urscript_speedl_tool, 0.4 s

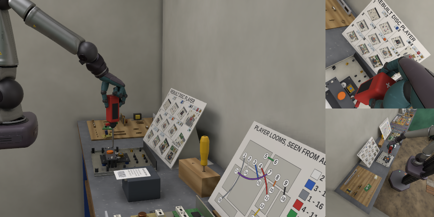R -197 288 1425, -2 100 0, 81 1 59, 36, tips 15 21 124, 23 72 125, 5 72 125, -10 44 56, -22 41 51. Base. Camera 1368, 0 21 98, 100 -1 0

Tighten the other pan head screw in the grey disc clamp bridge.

speedl(in_tool([-0.041, -0.035, 0.025, 0.00, 0.01, 0.02]), a=5)
rq_move(201)
set_thumb([0.000, 0.000, 0.000])
set_index([0.000, 0.000, 0.000])
set_middle([0.000, 0.000, 0.000])
set_ring([0.000, 0.000, 0.000])
set_little([0.000, 0.000, 0.000])
set_base([0.000, 0.000, 0.000])
